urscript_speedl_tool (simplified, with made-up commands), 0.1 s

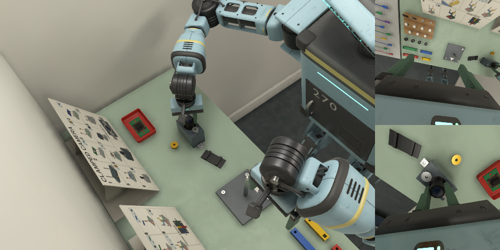R -96 1100 754, 0 100 0, -100 0 -7, 33. L 120 803 305, 0 100 0, -58 0 81, 110. Base. Camera 1208, -8 83 55, 100 9 0

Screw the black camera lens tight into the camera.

right: speedl(in_tool([0.000, 0.000, 0.000, 0.00, -0.01, 0.03]), a=5)
right: rq_move(149)
left: speedl(in_tool([0.000, 0.000, 0.000, 0.00, 0.00, 0.00]), a=5)
left: rq_move(0)
set_base([0.000, 0.000, 0.00])
